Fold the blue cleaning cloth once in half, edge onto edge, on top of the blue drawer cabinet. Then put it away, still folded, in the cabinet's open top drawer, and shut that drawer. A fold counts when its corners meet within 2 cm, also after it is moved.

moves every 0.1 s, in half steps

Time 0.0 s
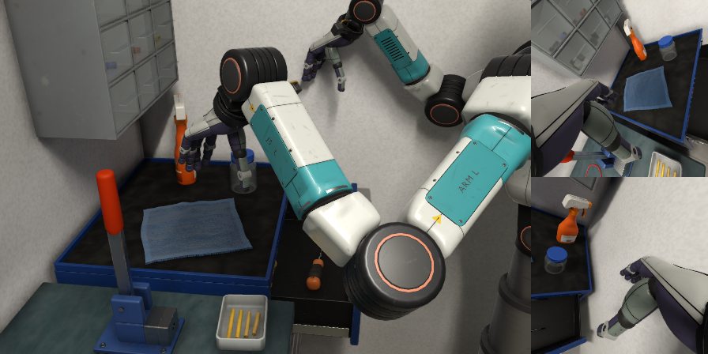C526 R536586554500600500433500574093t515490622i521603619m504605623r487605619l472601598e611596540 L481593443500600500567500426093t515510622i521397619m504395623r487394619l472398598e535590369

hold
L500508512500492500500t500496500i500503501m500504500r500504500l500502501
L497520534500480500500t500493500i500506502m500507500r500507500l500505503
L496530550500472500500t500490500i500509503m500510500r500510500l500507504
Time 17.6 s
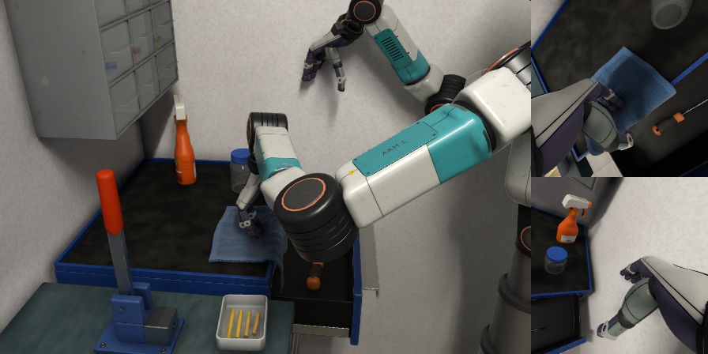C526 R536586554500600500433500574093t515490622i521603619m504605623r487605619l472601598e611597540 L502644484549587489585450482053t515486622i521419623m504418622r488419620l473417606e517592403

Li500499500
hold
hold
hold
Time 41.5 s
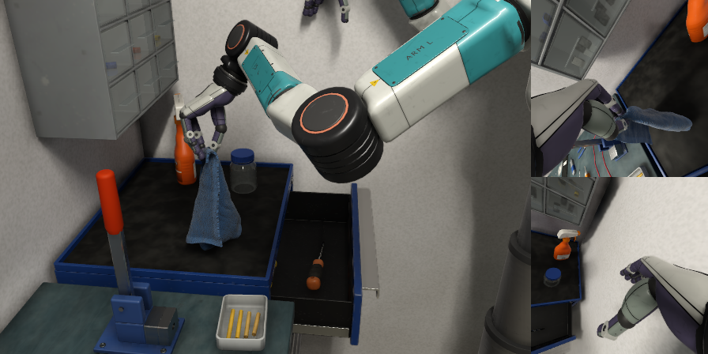C526 R536547554500600500433500574093t515490622i521603619m504605623r487605619l472601598e608559532 L470597474503597476598493482000t515462622i519448620m505449624r487452619l472450606e523561404

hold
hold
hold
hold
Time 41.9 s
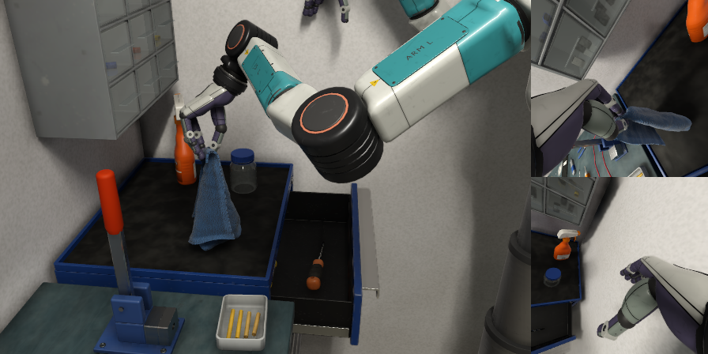C526 R536547554500600500433500574093t515490622i521603619m504605623r487605619l472601598e608559532 L470597474503597476598493482000t515462622i519448620m505449624r487452619l472450606e523561404

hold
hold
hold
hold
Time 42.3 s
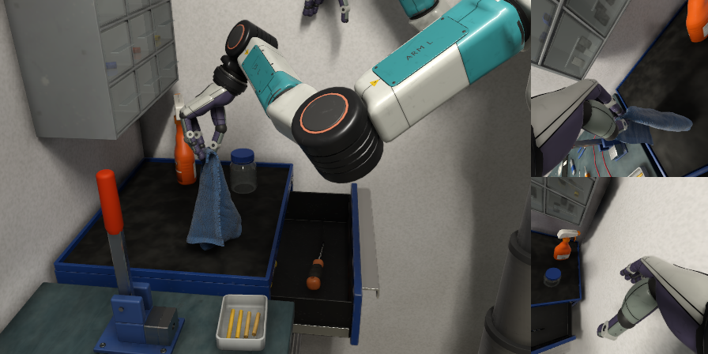C526 R536547554500600500433500574093t515490622i521603619m504605623r487605619l472601598e608559532 L470597474503597476598493482000t515462622i519448620m505449624r487452619l472450606e523561404

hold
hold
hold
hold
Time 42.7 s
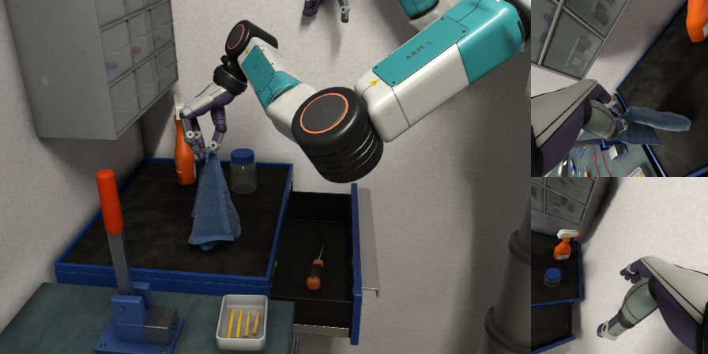C526 R536547554500600500433500574093t515490622i521603619m504605623r487605619l472601598e608559532 L470597474503597476598493482000t515462622i519448620m505449624r487452619l472450606e523561404

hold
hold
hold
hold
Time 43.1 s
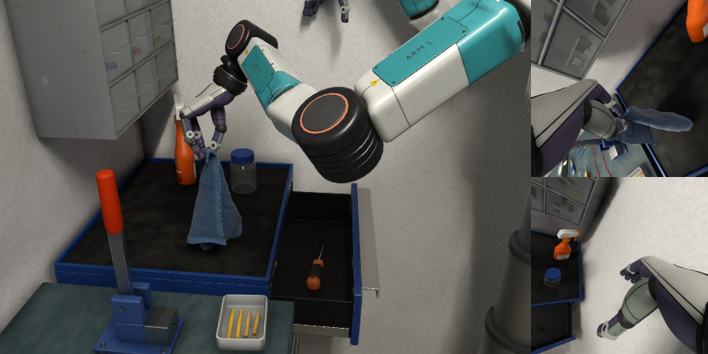C526 R536547554500600500433500574093t515490622i521603619m504605623r487605619l472601598e608559532 L470597474503597476598493482000t515462622i519448620m505449624r487452619l472450606e523561404

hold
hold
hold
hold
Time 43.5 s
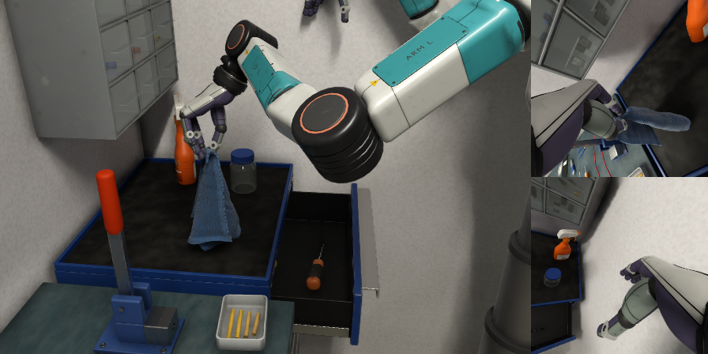C526 R536547554500600500433500574093t515490622i521603619m504605623r487605619l472601598e608559532 L470597474503597476598493482000t515462622i519448620m505449624r487452619l472450606e523561404

R500512480495496505500t500503500i500497501m500497500r500497500l500498501e513510505 L509480498498508508500
R498526457490492510500t500506500i500494502m500493500r500494500l500496502e529522510 L515460497495516513500
R502538437485488513500t500509500i500492503m500491500r500491500l500493503e538532512 L522448494494522517500
R502546427483484515500t500510500i500490503m500489500r500490500l500494503e546536513 L524444495492526519500
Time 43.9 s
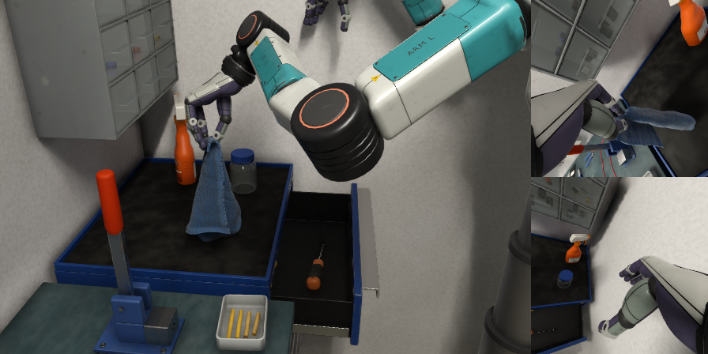C526 R536552545494600493429501571087t515496622i521598621m504599623r488599620l472597600e613563534 L472590473492596474596501472000t515462622i519447620m505449624r487452619l472450606e522558400

R500552420480482516500t500511500i500490502m500489500r500489500e552536515 L526444493492528521500
R498552420480482518500t500511500i500489501m500489500r500489500l500497502e556532517 L526448493494530521500
R497552422478484518500t500510500i500489501m500489500r500489500l501495502e557528520 L526458491498530520500
R498550426476484518500t500508500i500494500m500489500r500489500l501493503e555522519 L526468491501530516500
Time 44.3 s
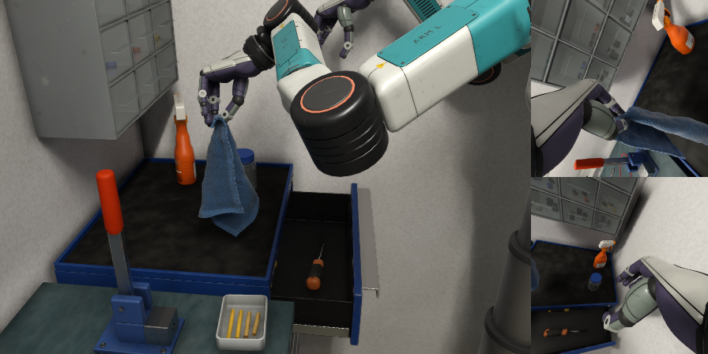C526 R535563527483596478421500561061t515509622i521584623m504585623r488585620l472592603e625570537 L477579472471592474586514451000t515462622i519447620m505449624r487452619l472450606e522552391

R498546438476486516500t500506500i500495500m500495500r500496500l501492503e552520515 L524478491499528514500
R497540454476488516500t500505500i500496500m500496500r500496500l500491503e547520507 L522486492500526512500
R496536467476490516500t500498500l500493502e544520503 L522488492502526511500
R496534471476490516500t501513498i500490500m500493499e540526494 L522490490504528511500
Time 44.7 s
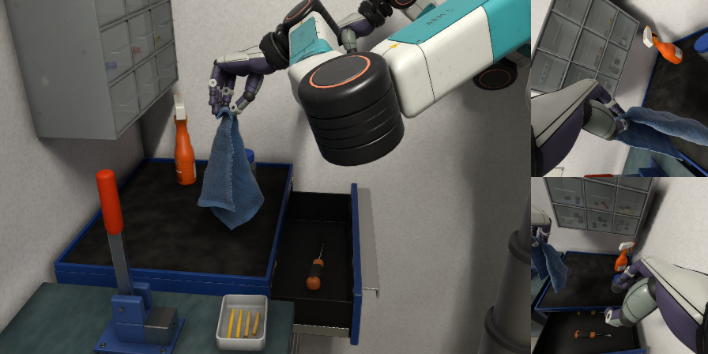C526 R534572516476588459415501553048t515515622i521579623m504578623r488579620l472581607e635574539 L482575470457588482572522435000t515462622i519447620m505449624r487452619l472450606e523543380

R495536473474490515500t500498500i500499500m500499500l500499500 L524492491504528511500
R493538472472490517500t500501500m500501500 L524494491504530511500
R493538474472490517500 L524496491506530511500
R495536476472490517500 L526498491506532511500
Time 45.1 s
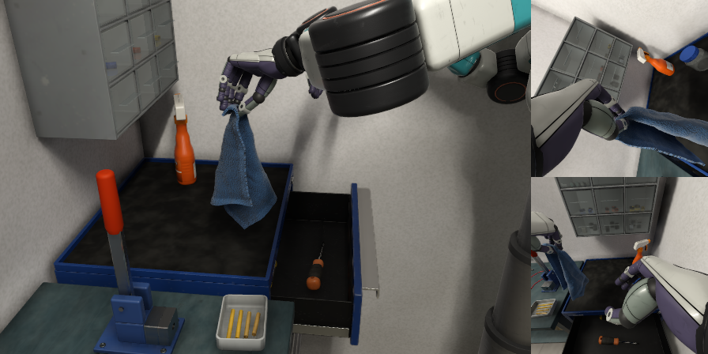C526 R532580509470575441411501546045t515517622i521577623m504577623r488578620l472580607e642582534 L487574469446584495554530421000t516462622i519447620m505449624r487452619l472450606e524524370

R495536476472490517500 L526496491504532511500
R493538474473490515500 L526496491504532511500
R493540474472490517500 L524498491504532511500
R493540472470490516500 L525498489504532511500
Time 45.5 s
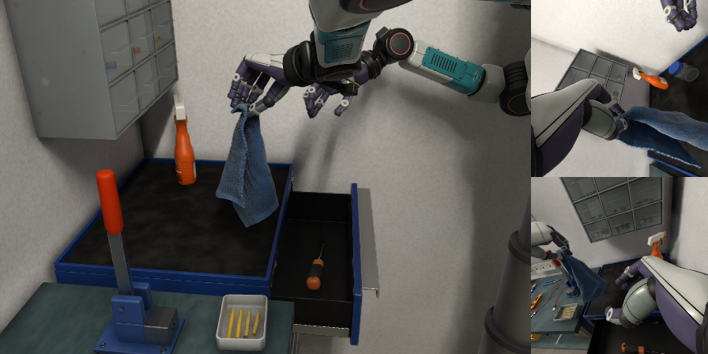C526 R531588503468556424408499538045t515517622i521577623m504577623r488578620l472580607e648587528 L492573468440579512530536412000t516461622i519447621m505449624r487452619l472450606e525501369

R491538472470490516500 L525496489506532511500
R491536472470490516500e500510482 L524496491506532511500
R491534474471490514500e495504487 L524498491504532513500
R489534475471492513500e487508473 L522496490504532513500
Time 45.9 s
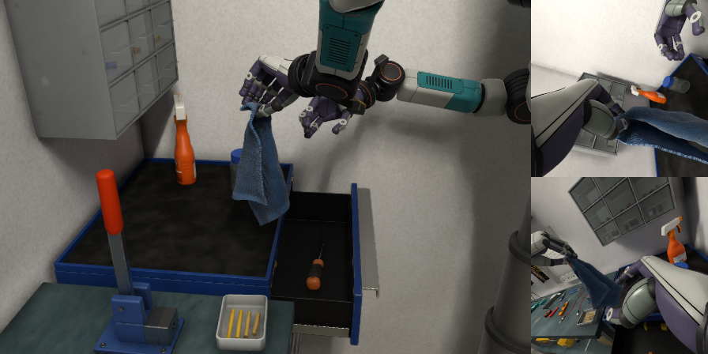C526 R529595496469534411405496531045t515517622i521577623m504577623r488578620l472580607e648589524 L497572466438573529505540409000t516461622i519446621m505449624r487452619l472450606e528493367

R487530475471492513500 L522496490506532511500
R487528473471492513500 L523498488506532511500
R485526473471492513500 L522498490504532513500
R485526473471492513500 L522496492502528511500
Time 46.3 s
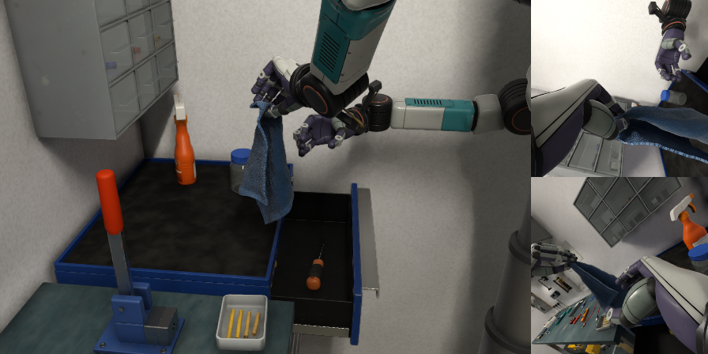C526 R526601491473510404404493527045t515517622i521577623m504577623r488578620l472580607e641592513 L503572464441566546479543412000t516461622i519446621m505449624r487452619l472450606e531491364

R487524475471492511500e456496465 L513498496503518507500
R490522478476492509500e459490482
R495512487487496505500e475492493
Re492498498
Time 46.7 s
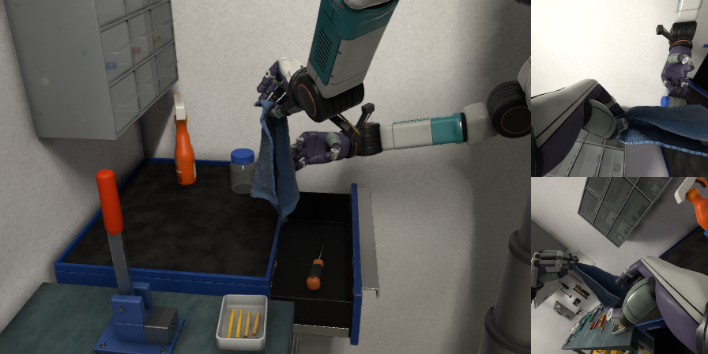C526 R524605486477492403403491523045t515517622i521577623m504577623r488578620l472580607e633591507 L504572464443564551471543414000t516461622i519446621m505449624r487452619l472450606e532491364

R500498500500500500500
hold
R500500500
hold
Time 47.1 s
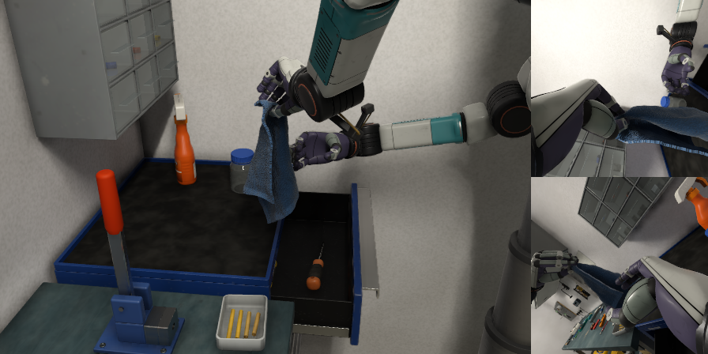C526 R524604486477491403403491523045t515517622i521577623m504577623r488578620l472580607e633591507 L504572464443564551471543414000t516461622i519446621m505449624r487452619l472450606e532491364

hold
hold
hold
hold
